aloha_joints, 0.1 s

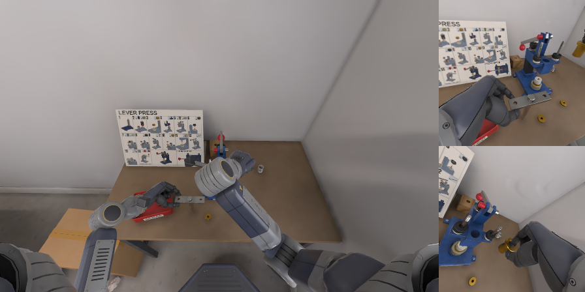R joints -25 23 -24 109 -42 -115 48, 426 -66 251, 9 -20 -98, 89 -43 17, 0, tips 15 38 124, 16 56 125, 7 45 63, -10 43 56, -22 41 51. L joints -32 -22 44 112 57 -62 -4, 378 161 139, 1 -63 -78, -100 1 -2, 12, tips 15 -28 124, 15 -63 126, 7 -45 63, -10 -43 56, -22 -42 51. Torso joints 652. Base. Head 0 49. Camera 110 1 751, 66 0 -75, 0 -100 0
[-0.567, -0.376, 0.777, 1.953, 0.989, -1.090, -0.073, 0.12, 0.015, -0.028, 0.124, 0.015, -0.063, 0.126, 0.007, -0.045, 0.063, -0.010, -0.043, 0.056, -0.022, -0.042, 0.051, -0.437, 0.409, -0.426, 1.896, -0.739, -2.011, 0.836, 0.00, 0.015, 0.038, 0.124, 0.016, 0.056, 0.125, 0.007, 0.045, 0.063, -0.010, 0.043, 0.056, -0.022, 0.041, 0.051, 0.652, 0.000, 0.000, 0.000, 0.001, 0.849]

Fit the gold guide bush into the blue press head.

[-0.567, -0.375, 0.779, 1.955, 0.990, -1.094, -0.072, 0.00, 0.017, -0.045, 0.119, 0.018, -0.045, 0.120, 0.007, -0.045, 0.063, -0.010, -0.043, 0.055, -0.022, -0.042, 0.051, -0.686, 0.460, -0.170, 1.837, -0.852, -2.010, 0.797, 0.00, 0.017, 0.049, 0.120, 0.018, 0.045, 0.122, 0.007, 0.045, 0.063, -0.010, 0.043, 0.056, -0.021, 0.042, 0.052, 0.652, 0.000, 0.000, 0.000, 0.001, 0.848]
